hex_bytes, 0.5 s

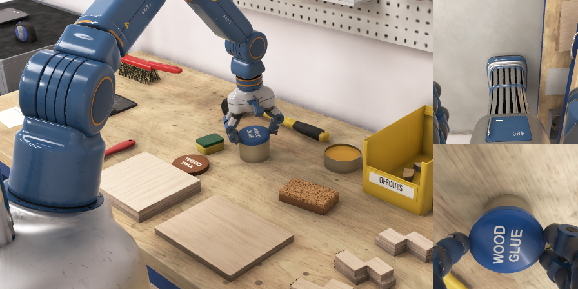R 49 683 1381, 5 100 8, -99 6 -13, 69, tips 0 -46 116, 15 45 117, -15 46 118. L -698 418 1158, 0 100 0, 73 0 68, 115, tips 0 72 116, 15 -71 117, -15 -71 117. Camera 1656, -3 46 89, 100 6 0

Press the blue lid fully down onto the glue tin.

7F27F286B7478F27FA882800800800800800800800800800800800800800800800000800800800800800800800800800
